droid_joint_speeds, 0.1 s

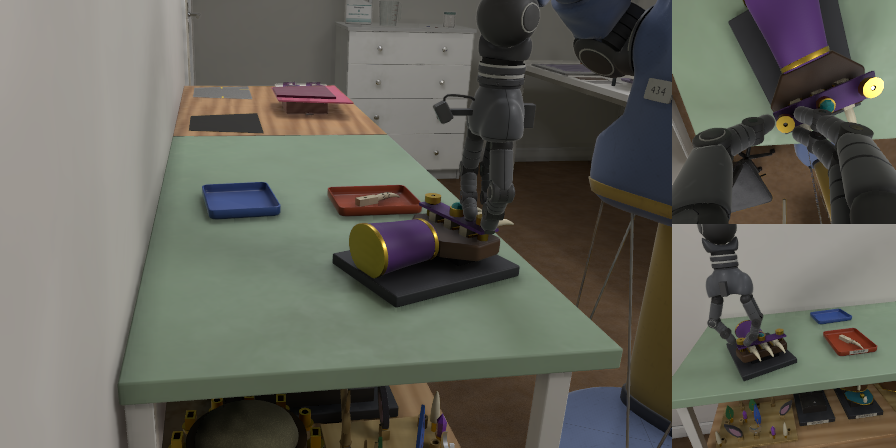R joints 133 3 -131 101 -45 36 -55, 720 95 922, -1 -1 -100, -47 -88 1, 24, tips 0 -24 176, 15 22 178, -15 23 178. Torso joints 513. Camera 1366 749 1225, -49 -80 -34, -86 51 3

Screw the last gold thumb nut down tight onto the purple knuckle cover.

[0.17, -0.13, -0.24, 0.04, 0.36, 0.08, -1.84, 0.84, 0.000, 0.000, 0.000, 0.000, 0.000, 0.000, 0.000, 0.000, 0.000, 0.000]
